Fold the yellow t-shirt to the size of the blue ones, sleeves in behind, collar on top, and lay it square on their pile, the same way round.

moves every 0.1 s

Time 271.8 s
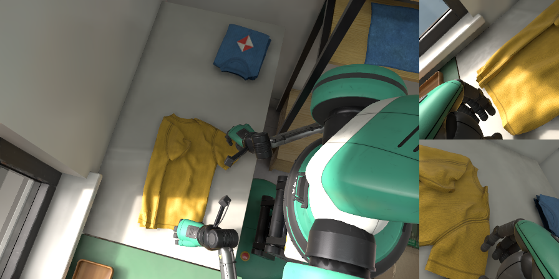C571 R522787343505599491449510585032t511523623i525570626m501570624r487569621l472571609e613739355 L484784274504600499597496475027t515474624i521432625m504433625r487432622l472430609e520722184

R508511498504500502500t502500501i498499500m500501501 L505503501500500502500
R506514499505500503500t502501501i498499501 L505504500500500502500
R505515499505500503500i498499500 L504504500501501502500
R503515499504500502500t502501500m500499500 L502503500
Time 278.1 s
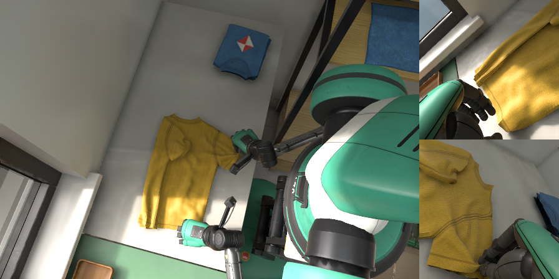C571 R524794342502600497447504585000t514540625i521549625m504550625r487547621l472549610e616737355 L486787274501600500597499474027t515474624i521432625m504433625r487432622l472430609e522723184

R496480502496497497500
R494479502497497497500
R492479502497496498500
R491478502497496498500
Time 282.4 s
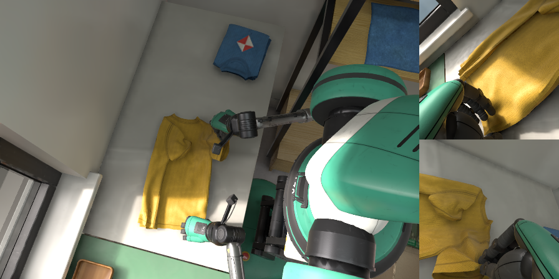C571 R509769346512599488433517572000t514541625i521549625m504550626r487547621l472549610e598743359 L488798278501600500597499474027t515474624i521432625m504433625r487432622l472430609e523728189

hold
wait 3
Lt500499500i500501500m500501500r500502500l500502500
Lt500496500i500504500m500504500r500505500l500505500
Lt500496500m500504500r500505500l500505500
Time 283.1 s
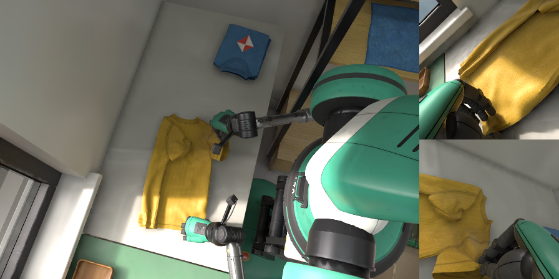C571 R509769346512599488433517572000t514541625i521549625m504550626r487547621l472549610e598743359 L488799278501600500597499474024t515472624i521434625m504434625r487435622l472432610e523728189

Lt500496500i500504500m500505500r500506500l500506500
Lt500496500i500504500m500505500r500506500l500506500
Lt500496500i500504500m500505500r500506500l500506500
L500501500t500496500i500505500m500505500r500506500l500506500
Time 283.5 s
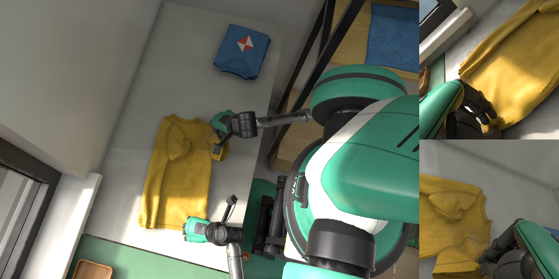C571 R509769346512599488433517572000t514541625i521549625m504550626r487547621l472549610e598743359 L488799278501600500597499474013t515467624i521439625m504440625r487442622l472440610e523728189

L500502500t500496500i500505500m500505500r500506500l500506500
L500502500t500496500i500505500m500505500r500506500l500506500
L500502500t500496500i500505500m500505500r500506500l500506500
Lt500495500i500505500m500505500r500505500l501505499
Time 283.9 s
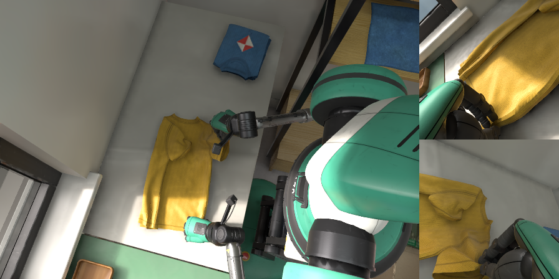C571 R509769346512599488433517572000t514541625i521549625m504550626r487547621l472549610e598743359 L487799278500600500597500474003t515463624i521445626m504447625r487450622l472448610e523728189

L501502500500500500500t500495500i500506500m500505500
Lt500494500i500506499m500505500
Lt500493499i500506498l500501500
Lt501491497m501502499
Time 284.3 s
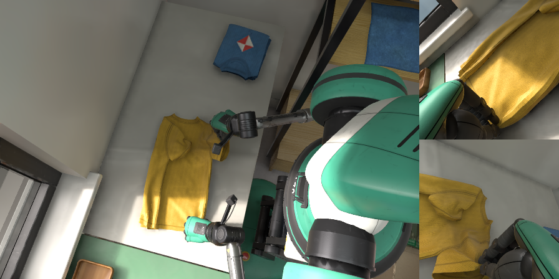C571 R509769346512599488433517572000t514541625i521549625m504550626r487547621l472549610e598743359 L487799278500600500597500474000t514462626i521448626m503451626r487453622l473451609e523728189

Lt503473489i499515494m501507496
Lt506459477i497523489m501511493
L501501500t507453470i495526486m501514492
hold
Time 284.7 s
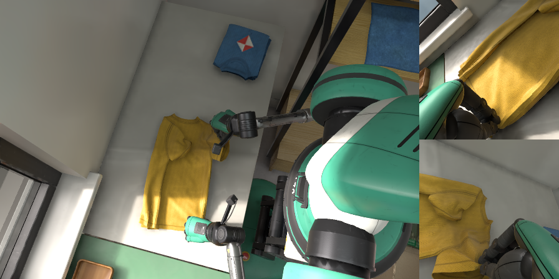C571 R509769346512599488433517572000t514541625i521549625m504550626r487547621l472549610e598743359 L488799278500600500597500474000t514456624i522450626m505450625r487453622l473451609e523728189

L500502500i495526486
L500502499t509458472
Lt508460473
L500502499
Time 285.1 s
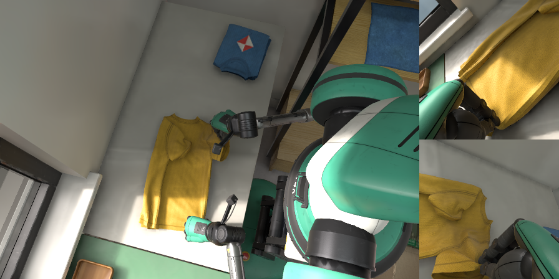C571 R509769346512599488433517572000t514541625i521549625m504550626r487547621l472549610e598743359 L488799278500600500597500474000t513452622i522451625m504448627r487453622l473451609e523728189

Lm501517491
hold
Lt509462474
Lt509465476
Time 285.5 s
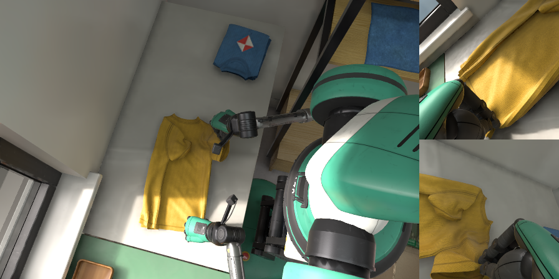C571 R509769346512599488433517572000t514541625i521549625m504550626r487547621l472549610e598743359 L488799278500600500597500474000t513448621i521454624m503450626r487453622l473451609e523728189

hold
L500502500
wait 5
R497499500500499500500 L500498499500500499500
R495498501500497500500 L499494499500500498500
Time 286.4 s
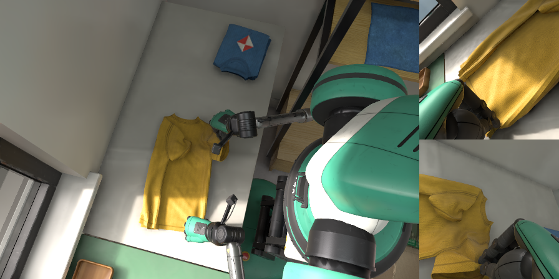C571 R508769346512599488432517571000t514541625i521549625m504550626r487547621l472549610e597744359 L488799278501600500597499474000t513447621i521454624m503450626r487453622l473451609e523728189

R493498502499496500500 L498490500500500498500
R492498503499497499500 L498487500499500498500
R492498502499497499500 L498486500499500497500
R492498502500496500500 L498487501499500497500
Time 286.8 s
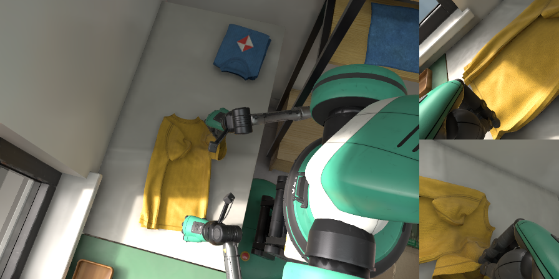C571 R505768347513598488428518567000t514541625i521549625m504550626r487547621l472549610e594744360 L487793278505600499596495474000t513447621i521454624m503450626r487453622l473451609e521727188

R493498502500496500500 L498489501
R494498502499497500500 L498491500500500498500t502510504i500496501m501500499r500496500l500498500
L499495499t501510503l500496500
R499500500 L500498500t501504501i500499501m501501499
